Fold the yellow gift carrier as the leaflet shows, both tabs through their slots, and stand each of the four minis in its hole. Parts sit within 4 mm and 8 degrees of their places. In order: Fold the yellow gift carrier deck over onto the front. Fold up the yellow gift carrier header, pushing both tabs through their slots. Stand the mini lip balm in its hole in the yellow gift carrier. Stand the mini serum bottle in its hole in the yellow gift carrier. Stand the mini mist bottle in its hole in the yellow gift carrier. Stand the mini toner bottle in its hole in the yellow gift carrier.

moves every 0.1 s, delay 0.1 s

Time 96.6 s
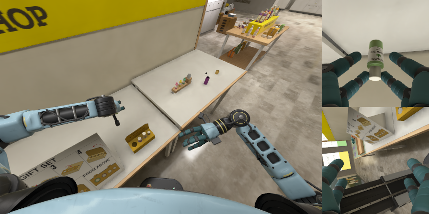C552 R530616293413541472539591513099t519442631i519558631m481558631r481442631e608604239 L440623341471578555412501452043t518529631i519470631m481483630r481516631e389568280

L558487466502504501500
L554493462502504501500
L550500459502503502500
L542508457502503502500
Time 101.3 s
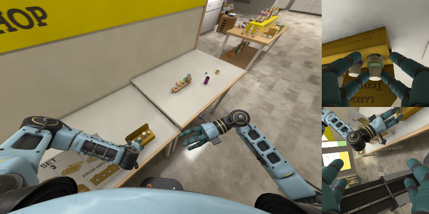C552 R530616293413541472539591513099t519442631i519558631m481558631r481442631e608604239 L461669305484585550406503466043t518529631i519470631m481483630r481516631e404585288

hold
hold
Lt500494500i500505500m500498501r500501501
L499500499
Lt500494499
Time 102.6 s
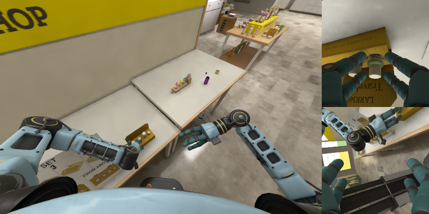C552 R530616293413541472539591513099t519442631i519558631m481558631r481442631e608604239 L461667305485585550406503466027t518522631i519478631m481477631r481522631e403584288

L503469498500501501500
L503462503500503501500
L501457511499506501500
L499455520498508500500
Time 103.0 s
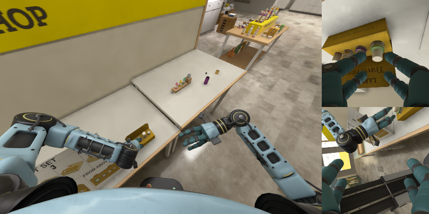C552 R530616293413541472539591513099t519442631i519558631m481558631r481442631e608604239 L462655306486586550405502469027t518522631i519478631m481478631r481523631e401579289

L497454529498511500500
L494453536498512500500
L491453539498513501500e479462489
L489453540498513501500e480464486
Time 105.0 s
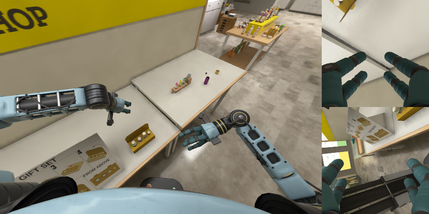C552 R530616293413541472539591513099t519442631i519558631m481558631r481442631e608604239 L452616337503589545400500506027t518522631i519478631m481478631r481523631e385554276

hold
hold
hold
hold
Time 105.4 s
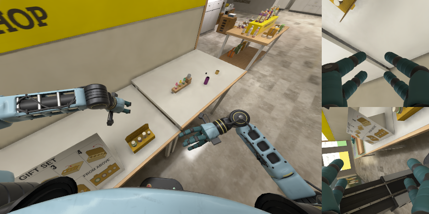C552 R530616293413541472539591513099t519442631i519558631m481558631r481442631e608604239 L452616337503589545400500506027t518522631i519478631m481478631r481523631e385554276

done
